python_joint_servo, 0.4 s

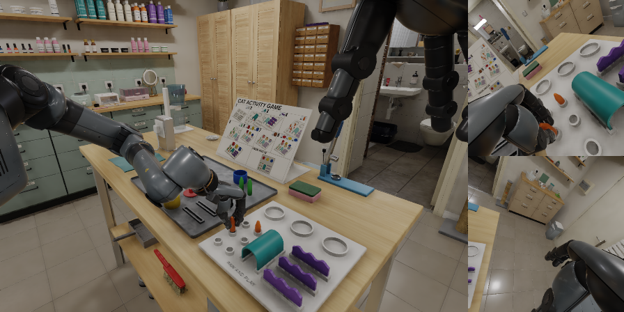R joints 89 67 -54 84 -103 85 -144, 649 -168 1264, 0 -1 -100, 100 0 0, 96, tips 17 -13 122, 29 106 123, 6 107 125, -18 107 121. L joints 30 50 -55 120 13 -96 97, 550 180 915, 3 1 -100, -83 -56 -4, 5, tips 16 -35 123, 24 -57 124, 6 -57 125, -14 -43 56. Torso joints 700. Camera 493 -353 1319, 11 92 -38, 99 -12 -1
right.servo_j([1.560, 1.174, -0.946, 1.462, -1.790, 1.478, -2.516])
right.gripper.move(0.096)
right.move_thumb(0.017, -0.013, 0.122)
right.move_index(0.029, 0.106, 0.123)
right.move_middle(0.006, 0.107, 0.125)
right.move_ring(-0.018, 0.107, 0.121)
left.servo_j([0.528, 0.867, -0.956, 2.097, 0.224, -1.684, 1.699])
left.gripper.move(0.005)
left.move_thumb(0.016, -0.035, 0.123)
left.move_index(0.024, -0.057, 0.124)
left.move_middle(0.006, -0.057, 0.125)
left.move_ring(-0.014, -0.043, 0.056)
torso.move(0.700)

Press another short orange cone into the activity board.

right.servo_j([1.561, 1.170, -0.947, 1.458, -1.791, 1.478, -2.516])
left.servo_j([0.522, 0.868, -0.963, 2.079, 0.213, -1.666, 1.699])
left.gripper.move(0.000)
left.move_thumb(0.020, -0.061, 0.112)
left.move_index(0.023, -0.041, 0.117)
left.move_middle(0.006, -0.043, 0.117)
